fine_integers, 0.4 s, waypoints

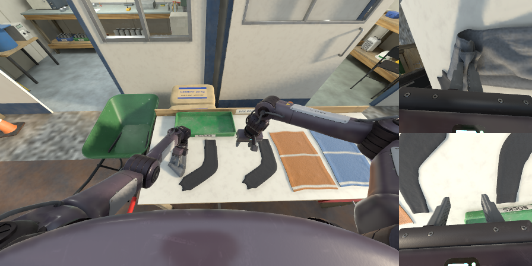R 494 -238 1018, 9 0 -100, 4 100 0, 55. L 453 133 859, -54 22 -81, 75 -32 -58, 7. Base. Head 0 54. Camera 130 -2 1637, 58 0 -82, 0 -100 0
49369,-23778,101795,539,30552,22,5521,45324,13346,85944,-21568,-14307,4595,737,0,0,0,-9,9485

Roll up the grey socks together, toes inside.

49363,-23762,101801,536,30551,13,5521,45295,13334,85546,-21487,-14545,4572,783,1,5,0,-5,9486
